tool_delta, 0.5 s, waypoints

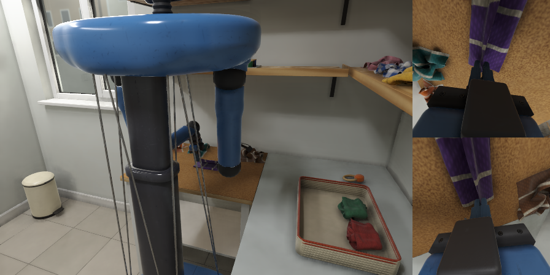R 154 635 1283, 8 96 25, 32 -26 91, 3. L -62 635 1359, 9 97 25, -33 26 -91, 9. Base. Camera 1460, -1 35 94, 100 2 0

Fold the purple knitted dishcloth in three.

R500472510499500500503 L500527510501500500497 B500500500
